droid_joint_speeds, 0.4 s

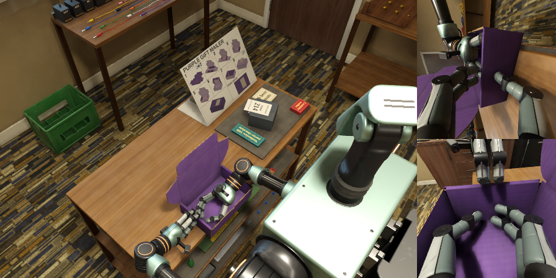R joints 0 -4 78 62 -81 -9, 420 0 850, 6 90 -43, 100 -6 1, 17, tips 0 -16 142, 12 22 144, -12 15 144. L joints 4 4 76 75 -87 -100, 430 44 884, 1 -95 -32, -1 32 -95, 27, tips 0 23 144, 12 -22 146, -12 -22 146. Torso joints 814. Base. Camera 18 430 2010, 43 -48 -77, -74 -67 0

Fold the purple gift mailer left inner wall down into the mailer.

[-0.01, -0.02, 0.01, -0.01, 0.00, 0.01, 0.83, 0.000, -0.015, 0.005, 0.000, 0.014, 0.003, 0.000, 0.017, 0.004, 0.00, 0.00, 0.01, 0.00, 0.00, 0.00, 0.77, 0.000, 0.003, 0.005, 0.000, 0.000, 0.000, 0.000, 0.000, 0.000, 0.000, 0.000, 0.000, 0.000]
